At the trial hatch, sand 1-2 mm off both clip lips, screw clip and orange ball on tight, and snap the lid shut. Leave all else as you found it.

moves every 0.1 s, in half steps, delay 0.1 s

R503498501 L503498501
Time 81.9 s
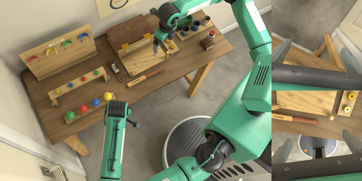C567 R535761423500600500566500575110e615720469 L483788330500600500435500424110e481745239

R503494501 L503494501
R503484501e497488499 L503482501e499486503
R504470498e498472501 L502468499e499470503
R504456498e498458501 L502456499e499458503
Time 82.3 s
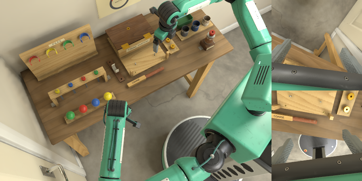C567 R535758423500600500566500575110e615719469 L483786330500600500435500424110e481744239

R504446500e497454499 L504448500e497452504
R503442501e499452498 L504442500e498452505
R503450501e499456498 L503448501e497456504
R503460501e497462499 L502458499e497462504
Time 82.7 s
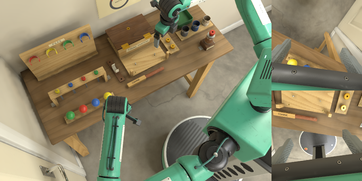C567 R535746423500600500566500575110e615706469 L483773330500600500435500424110e481732239

R503462501e498464501 L502460499e497462504
R504456500e498460501 L503456501e497460504
R504454498e498458501 L503454501e497456504
R504454498e497458499 L504454500e497454504
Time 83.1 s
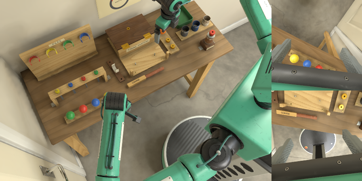C567 R535738423500600500566500575110e615700469 L483766330500600500435500424110e481726239

R503458501e497460499 L502456499e499458503
R503460501e498462501 L502460499e497462504
R503466501e499464503 L503466501e499460503
R504480500e499478503 L504480500e499470503
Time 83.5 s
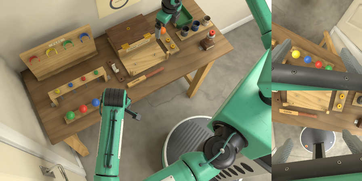C567 R535730423500600500566500575110e615691469 L483757330500600500435500424110e481716239

Re498494501
L503496501
hold
hold
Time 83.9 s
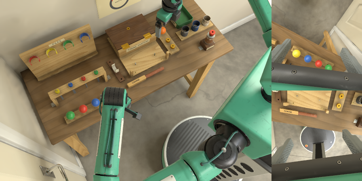C567 R535728423500600500566500575110e615688469 L483756330500600500435500424110e481713238

hold
B503499500
B512495500
B526489500
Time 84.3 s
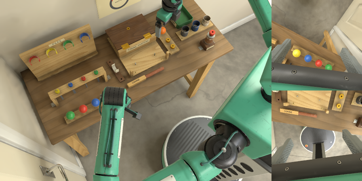C567 R535728424500600500566500575110e614688471 L482755331500600500435500424110e480713240

B537484500
B542482500
B539483500
B531486500
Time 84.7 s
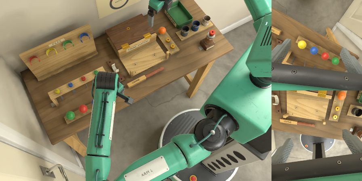C567 R527729441500600500566500575110e609688483 L475756347500600499435500424110e474713253

B518492500
hold
hold
hold
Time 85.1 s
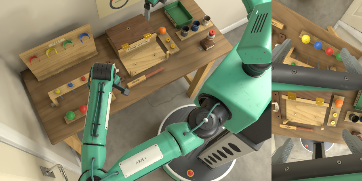C567 R525728446500600500566500576110e605688492 L472755353500600500435500424110e470713261

hold
hold
hold
hold
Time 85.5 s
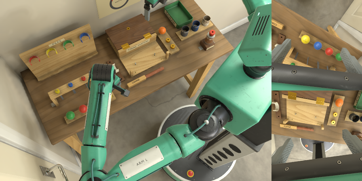C567 R524729446500600500566500575110e605688491 L472756353500600500435500424110e470713261

hold
hold
hold
R496508497500514500462
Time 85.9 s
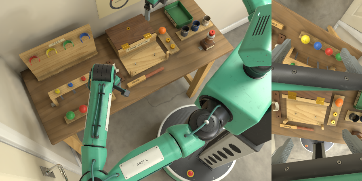C567 R524728445500600500566500575110e605688492 L472755352500600500435500424110e470713261

R488520490500530500500
R471540479500546500500
R455558470500558500500
R446572465500560500500
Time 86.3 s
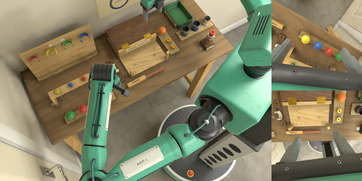C567 R520735442500600500583500556072e601689490 L472755353500600500435500424110e470713261

R443576465501558502500
R442578463501556502500e436526468
R442576463501556502500e437528466
R443576465501554502500e437532463
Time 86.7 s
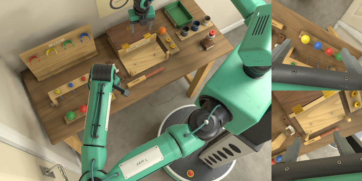C567 R506751435501600500599499517072e588694484 L472756353500600500435500424110e470713261

R443576465499552503500
R443578465499552503500
R442578463500554500500
R443578465500554500500
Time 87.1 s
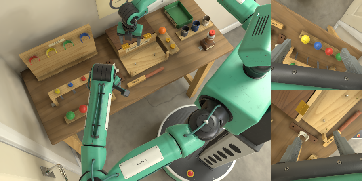C567 R492770426501600500596499472072e571704474 L472755353500600500435500424110e470713261

R445578464501554502500
R445580464501556502500
R446578466501556502500
R453570471499552503500
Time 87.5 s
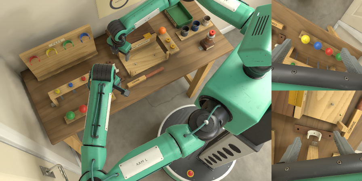C567 R481786419501600500580499440072e563712465 L472756352500600500435500424110e470713261

R463560477501548502500
R476542485501540502500
R489524492501528502500
R497510499499514503500
